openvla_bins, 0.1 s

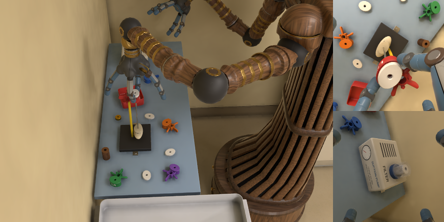R -18 -472 2066, -70 72 0, -65 -63 42, 195, tips 0 -110 179, 109 0 179, 0 109 179, -109 0 179. L -127 -67 1561, 1 82 58, -16 57 -81, 46, tips 0 33 178, 116 0 177, 0 -32 179, -116 0 177. Base. Camera 1328, 0 -71 -71

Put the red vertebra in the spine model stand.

128 128 128 128 128 128 255 128 128 128 128 128 128 128 128 128 128 128 128 128 132 132 128 128 128 41 128 128 128 128 128 128 128 128 128 128 128 128 128 128 128
